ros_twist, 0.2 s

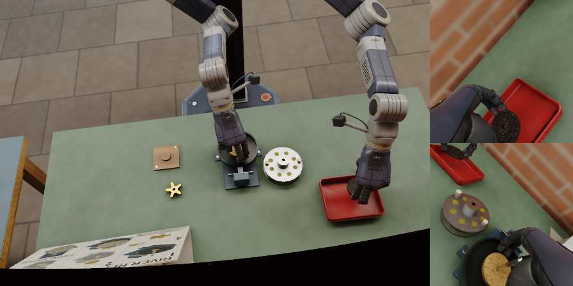R 531 20 56, 0 0 -100, 97 26 0, 59, tips 15 10 124, 24 84 126, 6 84 125, -10 41 59, -22 40 54. L 682 332 57, 0 0 -100, -97 26 0, 48, tips 15 -16 124, 24 -78 126, 6 -79 125, -10 -42 56, -22 -42 51. Base. Camera 1065 21 1023, -50 -6 -87, 4 99 -9

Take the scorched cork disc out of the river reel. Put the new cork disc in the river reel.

right_twist: {linear: {x: -0.003, y: -0.001, z: 0.121}, angular: {x: 0.00, y: 0.00, z: 0.00}}
right_gripper: {position: 0.059}
right_thumb: {thumb_x: 0.000, thumb_y: 0.000, thumb_z: 0.000}
right_index: {index_x: 0.000, index_y: 0.000, index_z: 0.000}
right_middle: {middle_x: 0.000, middle_y: 0.000, middle_z: 0.000}
right_ring: {ring_x: 0.000, ring_y: 0.000, ring_z: 0.014}
right_little: {little_x: 0.004, little_y: -0.004, little_z: 0.013}
left_twist: {linear: {x: 0.000, y: 0.000, z: 0.000}, angular: {x: 0.00, y: 0.00, z: 0.00}}
left_gripper: {position: 0.033}
left_thumb: {thumb_x: 0.000, thumb_y: 0.000, thumb_z: 0.000}
left_index: {index_x: 0.000, index_y: 0.000, index_z: 0.000}
left_middle: {middle_x: 0.000, middle_y: 0.000, middle_z: 0.000}
left_ring: {ring_x: 0.000, ring_y: 0.000, ring_z: 0.000}
left_little: {little_x: 0.000, little_y: 0.000, little_z: 0.000}
cmd_vel: {linear: {x: 0.000, y: 0.000}, angular: {z: 0.00}}
